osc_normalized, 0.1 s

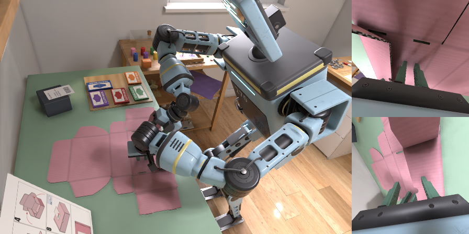R 528 -26 52, 62 -10 -78, -77 13 -63, 56. L 587 49 18, -5 -35 -94, 99 -14 0, 19. Base. Camera 750 637 760, -33 -68 -65, -93 35 10

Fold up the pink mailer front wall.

[0.000, 0.000, 0.000, 0.000, 0.000, 0.000, -0.02, 0.000, 0.000, 0.000, 0.000, 0.000, 0.000, 0.64, 0.000, 0.000, 0.000]
